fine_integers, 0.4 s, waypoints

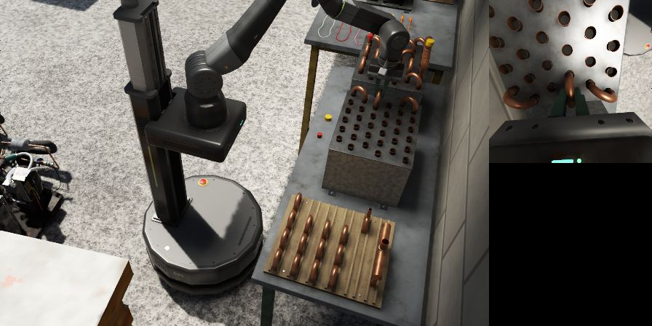R 621 227 242, 0 0 -100, -100 1 0, 14. Base. Camera 601 -1128 1254, -23 64 -73, 94 33 0
62126,22724,24218,22135,-22283,17,1364,0,0,0

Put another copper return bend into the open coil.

62129,22719,22856,22141,-22292,10,0,-20,-14,1
